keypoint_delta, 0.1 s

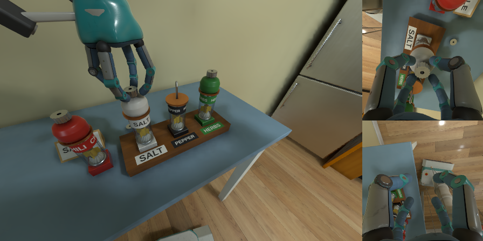R 355 5 222, 0 100 -1, -40 -1 -91, 49, tips 0 -31 123, 32 0 123, 0 32 123, -32 0 123. L -99 110 212, 0 100 0, -100 0 -1, 34, tips 0 24 123, 24 0 123, 0 -24 123, -24 0 123. Base. Head -13 42. Camera 1129, 0 67 74, 100 0 0

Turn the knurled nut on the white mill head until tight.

R500500500502500504498500496t500500500i500500500m500500500r500500500 L500500500504500500495500499t500498500i499500500m500502500r501500500 B500500500 E500499
